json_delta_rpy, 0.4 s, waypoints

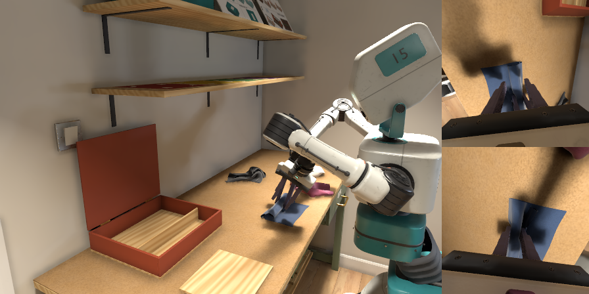R 454 -114 22, 25 13 -96, -97 -1 -26, 27. L 423 -21 73, 46 -14 -87, 88 1 47, 51. Base. Camera 30 1109 596, 49 -83 -25, -86 -51 -1

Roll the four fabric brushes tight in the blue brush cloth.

{"right": {"position": {"x": -4.6, "y": -0.3, "z": 1.4}, "rotation": {"roll": -0.2, "pitch": -7.8, "yaw": 0.0}, "grip": 0.18}, "left": {"position": {"x": 5.3, "y": 1.8, "z": 1.7}, "rotation": {"roll": -0.3, "pitch": 8.6, "yaw": 0.0}, "grip": 0.45}}
